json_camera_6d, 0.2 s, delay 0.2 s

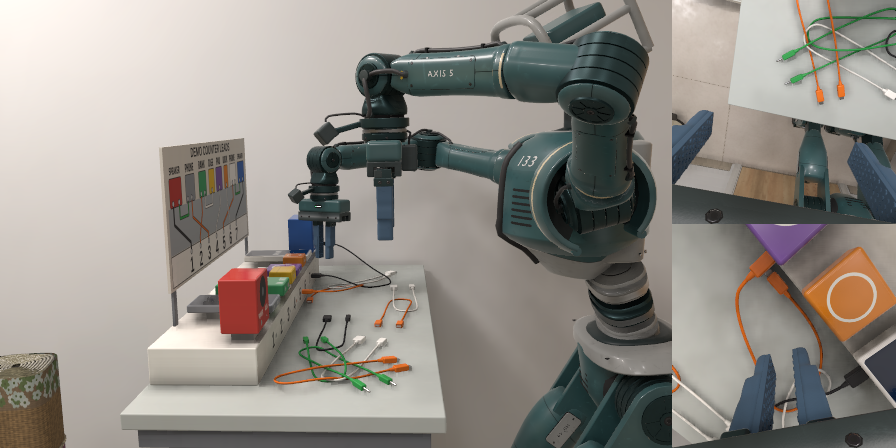R -26 65 1597, 0 100 10, -84 -5 54, 16. L 72 1 1014, 3 99 14, 9 -14 99, 110. Base. Camera 392, -3 -99 -14
{"right": {"position": [-0.026, 0.065, 1.597], "rotation": [-0.543, 0.085, -0.836, -0.840, -0.050, 0.541], "gripper": 0.016}, "left": {"position": [0.072, 0.001, 1.014], "rotation": [-0.995, 0.016, 0.097, 0.093, -0.144, 0.985], "gripper": 0.110}, "base": [0.000, 0.000, 0.000]}

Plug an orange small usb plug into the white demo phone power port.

{"right": {"position": [-0.027, 0.083, 1.627], "rotation": [-0.727, -0.051, -0.684, -0.679, -0.092, 0.728], "gripper": 0.016}, "left": {"position": [0.072, 0.001, 1.014], "rotation": [-0.995, 0.016, 0.097, 0.093, -0.144, 0.985], "gripper": 0.110}, "base": [0.000, 0.000, 0.000]}
